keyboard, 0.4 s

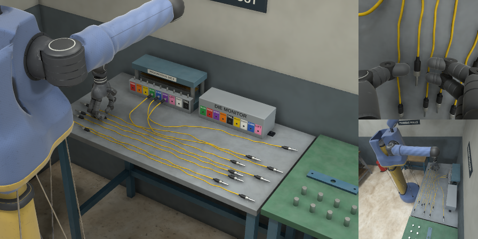R -361 1391 2180, 0 100 -1, -56 0 -83, 28, tips 0 -26 159, 15 25 160, -15 24 160. Base. Camera 1414, 0 55 84, 100 0 0

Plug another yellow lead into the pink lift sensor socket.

> d1 f17 w1 k1 q1 x12 thumb 0 2 0 index 0 -5 0 middle 0 -5 0
